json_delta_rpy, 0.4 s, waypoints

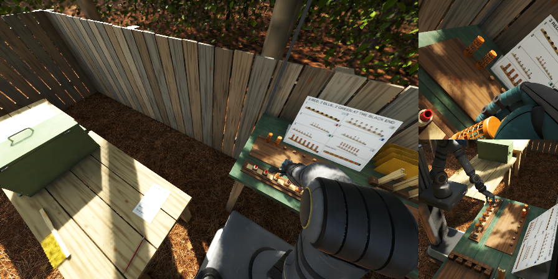R 446 58 111, 3 0 -100, 100 0 3, 17, tips 13 23 104, 20 52 105, 6 53 105. Base. Camera 5 199 725, 54 33 -77, 52 -86 0

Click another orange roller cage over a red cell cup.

{"arm": {"position": {"x": 0.8, "y": 0.0, "z": -9.9}, "grip": 0.03, "thumb": {"thumb_x": 2.0, "thumb_y": 19.1, "thumb_z": -5.9}, "index": {"index_x": -1.8, "index_y": -9.9, "index_z": -3.3}, "middle": {"middle_x": -0.7, "middle_y": -10.0, "middle_z": -4.2}}, "base": {"forward": -0.1, "left": 0.1, "turn_left": 0.0}}
